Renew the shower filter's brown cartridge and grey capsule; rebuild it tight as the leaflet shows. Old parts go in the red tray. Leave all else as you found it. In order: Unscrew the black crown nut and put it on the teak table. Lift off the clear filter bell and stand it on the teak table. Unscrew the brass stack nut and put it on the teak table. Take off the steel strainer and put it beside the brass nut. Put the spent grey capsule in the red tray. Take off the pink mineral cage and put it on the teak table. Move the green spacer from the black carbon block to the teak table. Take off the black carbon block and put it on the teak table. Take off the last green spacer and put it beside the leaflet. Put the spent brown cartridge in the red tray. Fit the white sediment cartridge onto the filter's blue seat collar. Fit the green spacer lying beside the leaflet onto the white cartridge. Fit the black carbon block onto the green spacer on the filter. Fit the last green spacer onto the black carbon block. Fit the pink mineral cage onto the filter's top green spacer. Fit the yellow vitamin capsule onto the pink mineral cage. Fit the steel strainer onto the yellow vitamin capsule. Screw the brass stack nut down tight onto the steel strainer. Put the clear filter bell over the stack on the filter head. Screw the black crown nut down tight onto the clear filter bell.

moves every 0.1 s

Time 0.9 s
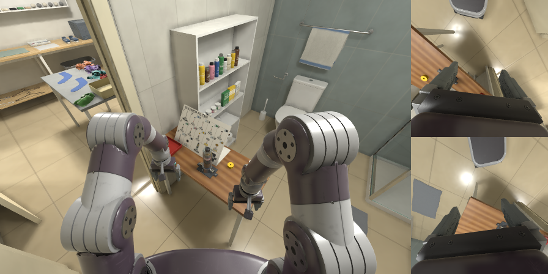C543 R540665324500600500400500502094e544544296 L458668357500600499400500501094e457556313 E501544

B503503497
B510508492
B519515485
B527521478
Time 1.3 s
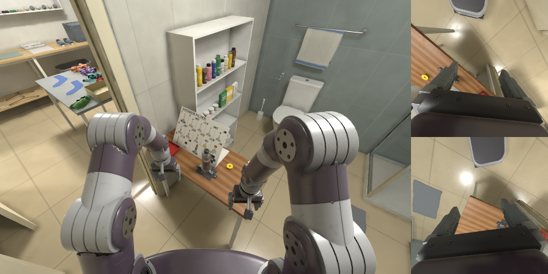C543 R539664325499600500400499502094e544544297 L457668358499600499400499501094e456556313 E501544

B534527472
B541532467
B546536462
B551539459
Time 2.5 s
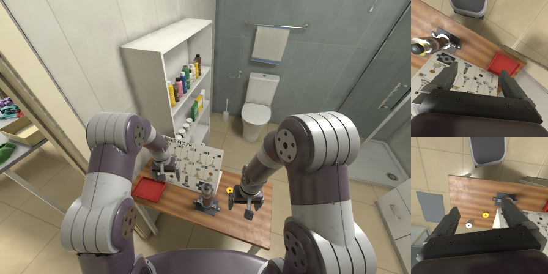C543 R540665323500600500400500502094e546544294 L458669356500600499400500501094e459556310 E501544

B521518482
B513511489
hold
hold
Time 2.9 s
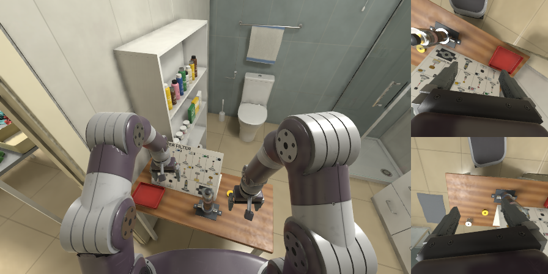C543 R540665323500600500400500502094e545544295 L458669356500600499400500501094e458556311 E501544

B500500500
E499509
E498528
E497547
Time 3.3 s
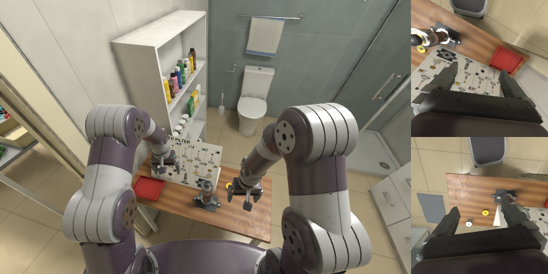C547 R539663325500600500400500501094e544543297 L457667358500600499400500501094e457555314 E501547

E497551
E497536
hold
hold
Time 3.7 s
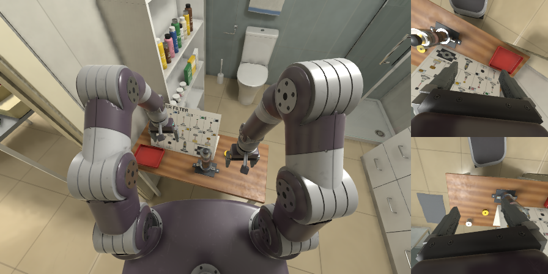C555 R538661328500600500400500500094e543540300 L456664360500600499400500500094e456552316 E500556

hold
hold
hold
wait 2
R500503499e500504500 L500503499e500505500
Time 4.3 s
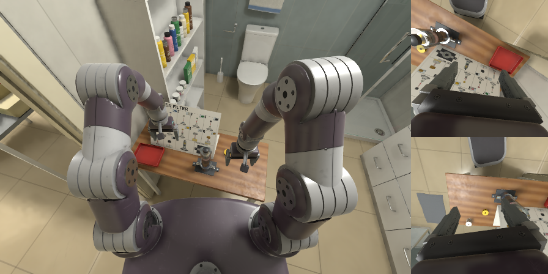C556 R538661328500600500400500500094e543540300 L456664360500600499400500500094e456552316 E500556

R500510499e500511500 L500510499e500512501
R500518499e500518501 L500518499e500518501
R500523499e500522503 L500523499e500522502
R500526499e499525505 L500526499e500524503
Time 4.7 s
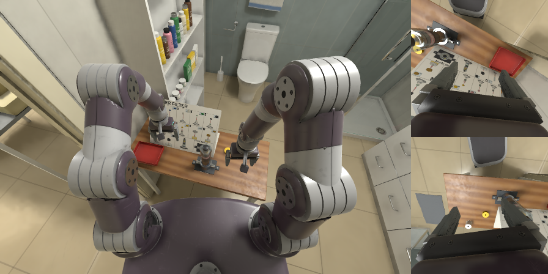C556 R538661328500600500400500500094e543542301 L456665360500600499400500500094e456554316 E500556

R500523499e500523502 L500523499e500523501
R500521499e500522500 L500521499e500522500
R500520498e500521499 L500519498e500521499
R500521499e500522500 L500520498e500522500
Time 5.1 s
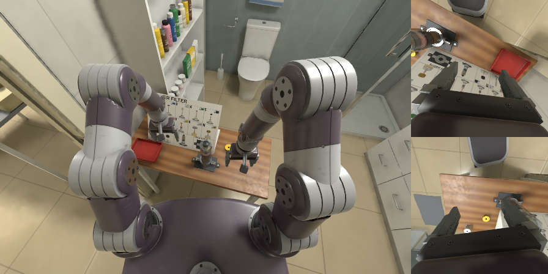C556 R538662328500600500400500500094e543542302 L456666359500600499400500500094e456554316 E500556

R500521499e500522500 L500521499e500522500
R501521499e500522501 L500522500e500523501
R501520499e500521500 L500520500e500521500
R500519499e500520499 L501518499e500520499
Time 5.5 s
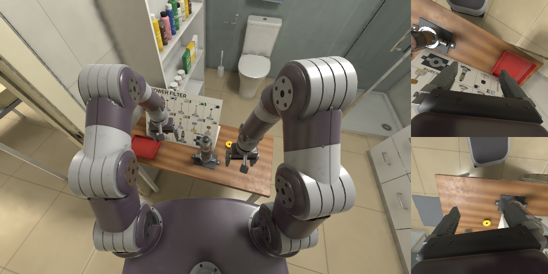C556 R538662328500600500400500500094e543541302 L456666360500600499400500500094e456553317 E500556

R500515499e501518496 L501515498e500518497
R500509499e501512495 L500509498e500512497
hold
hold
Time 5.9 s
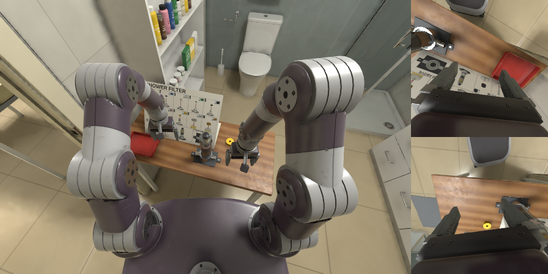C556 R538660328500600500400500500094e543540300 L456664359500600499400500500094e456552316 E500556

hold
R500500499
hold
R499498500500503500500 L502500495499497498484
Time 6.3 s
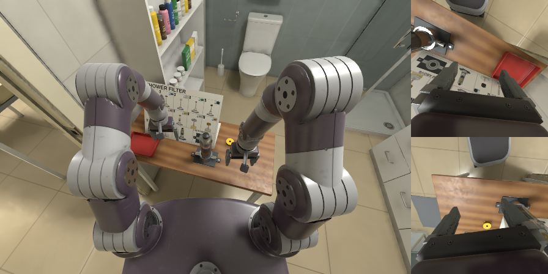C556 R538660328500600500400500500094e543540300 L456664359500600499400500500094e456552316 E500556

R496495502500508500500 L507502487497491495500
R490491507500518500500 L513503477494483491500
R484486512500531500500 L519504468490476487500
R479482516500541500500 L524503465488471484500
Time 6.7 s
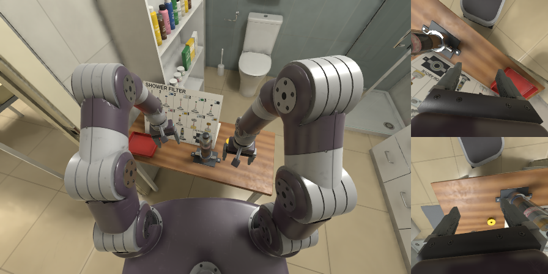C556 R534657331500600499404500527094e541539299 L461666351513599492404511476078e454552315 E500556

R475481518500547500500 L527500468488468483500
R474482519500549500460 L527497474489468483500
R474483520501550500460 L527495479489468483500
R474485520501551501467 L526493485490467483500
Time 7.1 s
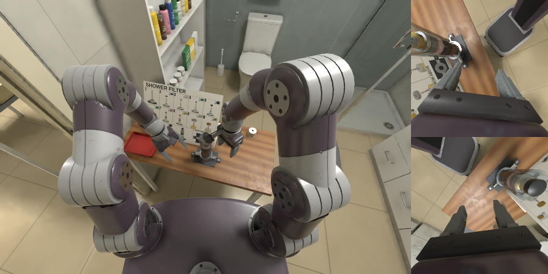C556 R523649339501600499446501584054e537539298 L473665340541591489430523432078e452551313 E500556

R474486519501551501500 L524491490490467483500
R474488520501550501500 L520490496491467484500
R474491520501550501500 L516490501492467484500
R475492519501550500500 L511491505492466485500
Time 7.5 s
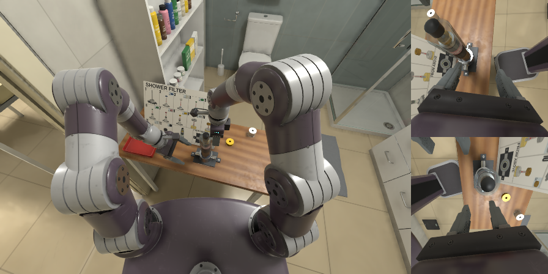C556 R512644348500600500518500598044e533541301 L482662338563578504477523406078e449552310 E500556

R477494517501546500500 L506491508493465486500
R481496514501538501500 L500491511494465487500
R487498509501527501500 L494493513494465488500
R493499505500515500500 L488495513495464488500
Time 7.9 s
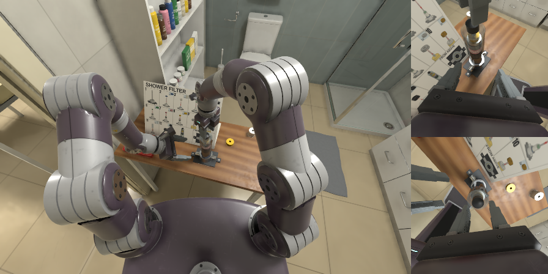C556 R503642354500600500568500573044e529544305 L482658343568567531531513406078e446552307 E500556

R497499502500506500500 L482497512496464490500
L479499510496467492500
L480500506497474494500
L485500503499483497500
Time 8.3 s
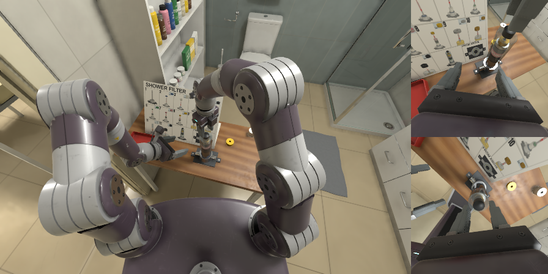C556 R502642355500600500572500569044e528545306 L473658348555562557571501430078e444553304 E500556

hold
L499499500500498500500
hold
L501499499
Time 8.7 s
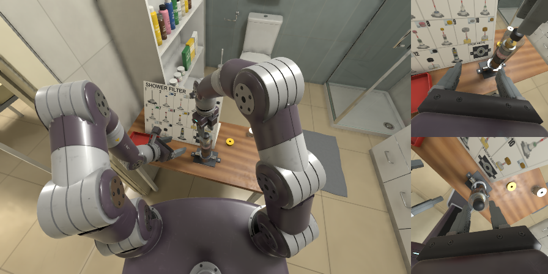C556 R502642355500600500572500570044e528545306 L471658348551561560576500435078e444554303 E500556

hold
hold
R501499498 L502498498
R502499497
hold
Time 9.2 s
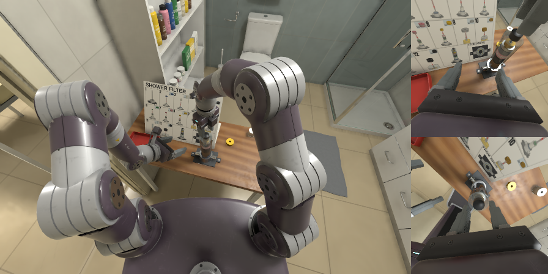C556 R503642354500600500572500570044e528544305 L472658348551561560576500435078e444553303 E500556

R501499499
hold
hold
R501501497
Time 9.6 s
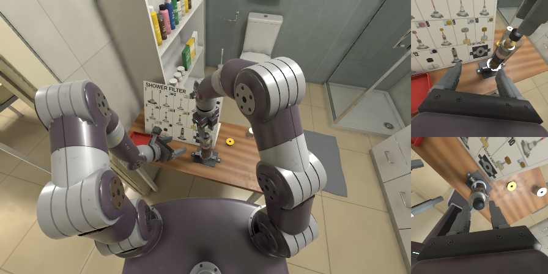C556 R503642354500600500572500570044e528544305 L472658348551561560576500435078e444553303 E500556

R501502496
R501503496
R501504497
R501504499
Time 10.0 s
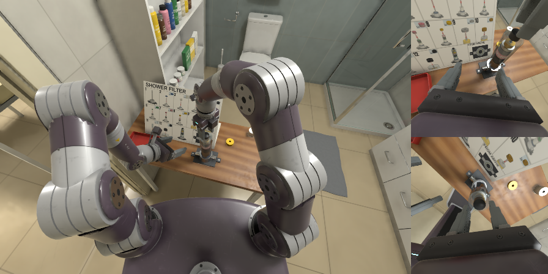C556 R503644353500600500572500570044e528545305 L472658348551561560576500435078e444553303 E500556

R501504499
R501505499
R501505499
R500504499
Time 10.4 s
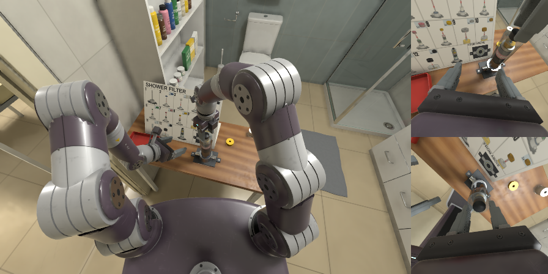C556 R503646353500600500572500570044e528546306 L472658348551561560576500435078e444553303 E500556

R500504499
R501505499
R501505499
R501504499
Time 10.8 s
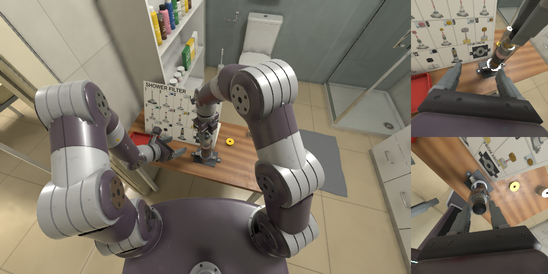C556 R503648354500600500572500570044e527547307 L472658348551561560576500435078e444553303 E500556

R501504499
R501505498
R500505498
R501499499
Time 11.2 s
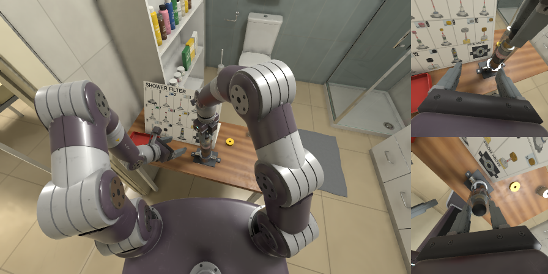C556 R503650354500600500572500570043e527547308 L472658348551561560576500435078e444553303 E500556

hold
R500499499
hold
hold
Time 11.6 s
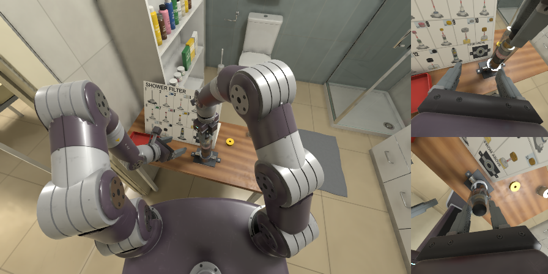C556 R503649353500600500572500570044e527547308 L472658348551561560576500435078e444553303 E500556

hold
R499498500
R498497501500500500460
R499497501500500500460
R499498500501500501471
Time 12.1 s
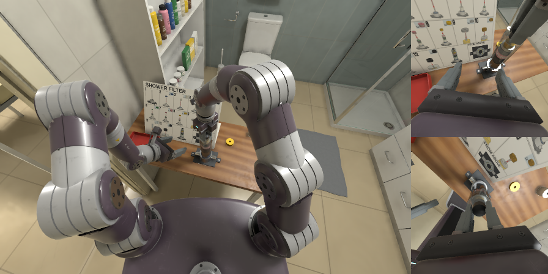C556 R502649354501600500572500570029e526547308 L472658348551561560576500435078e444553303 E500556

hold
R499498500500496500500
R499498500500476500500
R499498500500453500500
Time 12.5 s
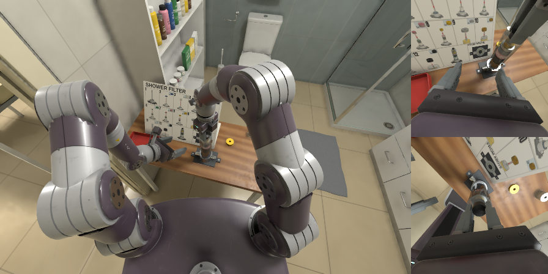C556 R502649354500600500561500579029e526547308 L472658348551561560576500435078e444553303 E500556

R499498499500442500500
R499498499500441500500
R499498499500441500500
R499498499500441500500
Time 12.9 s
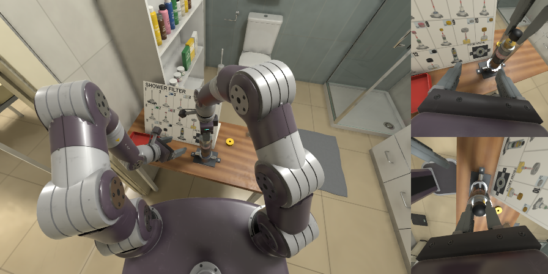C556 R502649354500600500480500598029e526547307 L472658347551561560576500435078e444553303 E500556

R499498499500440500500
R499498498500440500500
R499498498500440500500
R499498498500441499500
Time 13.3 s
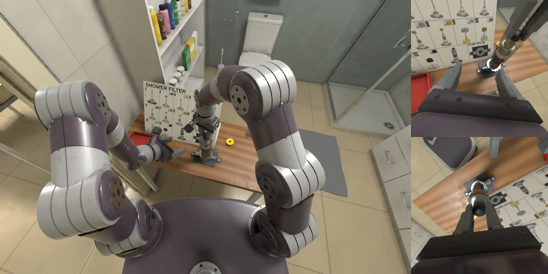C556 R502649354500600500417499556029e527547307 L472658347551561560576500435078e444553303 E500556

R500498498500441499500
R500498498499440499500
R500498498499441499500
R500498498500441499500
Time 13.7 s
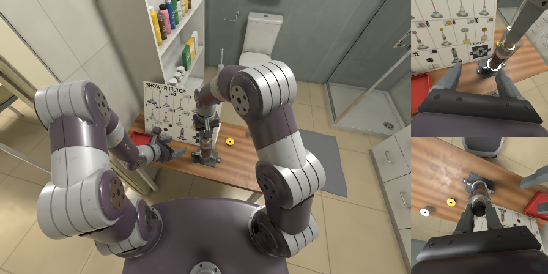C556 R502649354499600500407499462029e527547307 L472658347551561560576500435078e444553303 E500556

R500498498500441499500
R501498498500440499500
R501498498500441499500
R501498498500441499500
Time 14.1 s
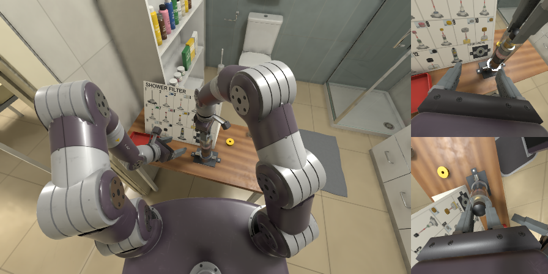C556 R502649354499600500470500405029e527547307 L472658347551561560576500435078e444553303 E500556

R501498499501441499500
R501498499501442499500
R501498499501441499500
R501498499500441500500
